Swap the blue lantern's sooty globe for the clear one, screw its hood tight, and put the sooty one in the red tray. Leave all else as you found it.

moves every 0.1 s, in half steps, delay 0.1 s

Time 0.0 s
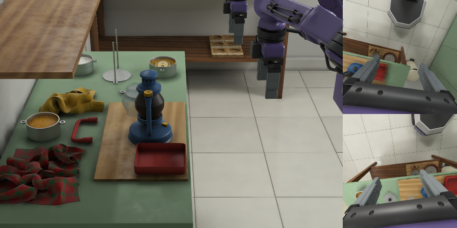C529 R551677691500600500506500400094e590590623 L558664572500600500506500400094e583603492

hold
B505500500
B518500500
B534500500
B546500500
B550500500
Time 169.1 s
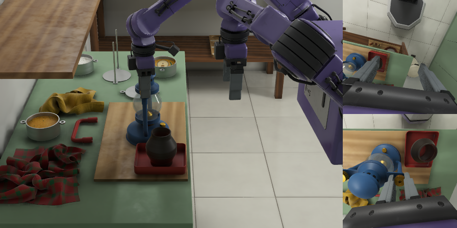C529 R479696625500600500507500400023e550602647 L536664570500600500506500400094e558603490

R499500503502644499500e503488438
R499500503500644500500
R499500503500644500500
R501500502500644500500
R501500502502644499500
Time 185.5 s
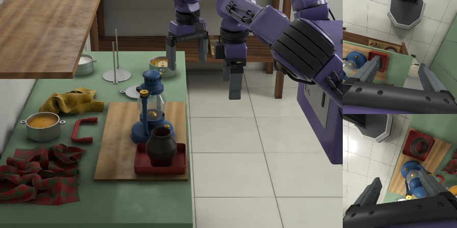C529 R511671625500600500414500448092e581589662 L536664571500600500506500400094e558603490

R531494499500472500500e504538557
hold
hold
hold
hold
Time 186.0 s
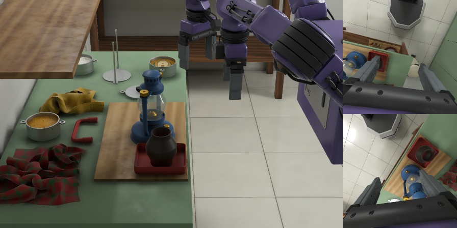C529 R517670625500600500426500433092e582597675 L536664571500600500506500400094e558603490

hold
hold
hold
hold
hold
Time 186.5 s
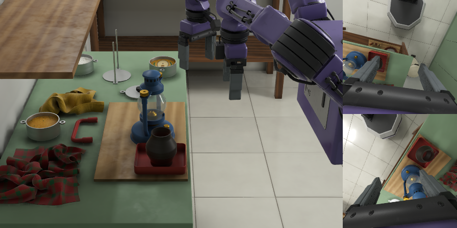C529 R517670625500600500426500433092e582597674 L536664571500600500506500400094e558603490

hold
hold
hold
hold
hold
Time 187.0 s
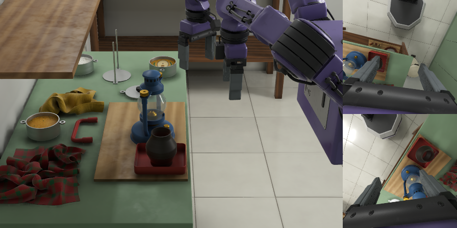C529 R517670625500600500426500433092e582597674 L536664571500600500506500400094e558603490

hold
hold
hold
hold
hold
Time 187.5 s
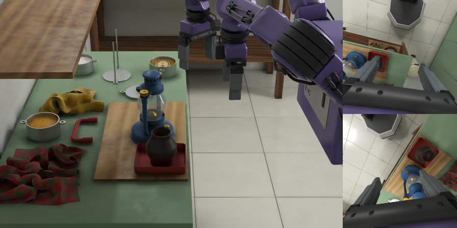C529 R517670625500600500426500433092e582597674 L536664571500600500506500400094e558603490

done
